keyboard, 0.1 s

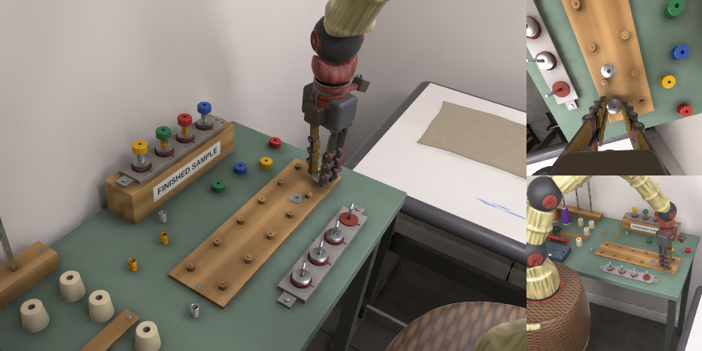R 157 579 792, 5 100 4, -66 0 75, 28. Camera 623, 4 60 80, 100 -7 0

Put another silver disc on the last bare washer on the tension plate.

> d3 r11 s6 e5 x6
